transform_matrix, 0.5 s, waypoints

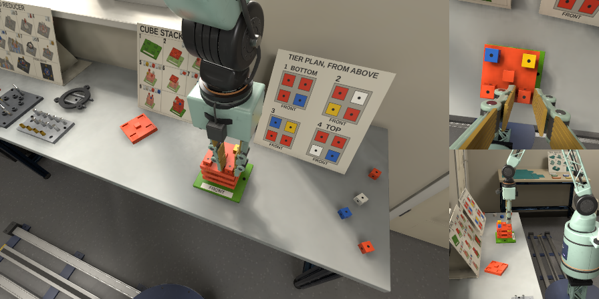R 529 -89 128, 0 0 -100, 0 -100 0, 34. Camera 247 -213 619, 53 26 -81, 38 -92 -4
matrix: 1.000 -0.002 0.002 0.529 -0.002 -1.000 -0.001 -0.089 0.002 0.001 -1.000 0.128; gripper: 0.034

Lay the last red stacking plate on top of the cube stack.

matrix: 1.000 -0.019 0.003 0.533 -0.019 -1.000 -0.001 -0.071 0.003 0.001 -1.000 0.171
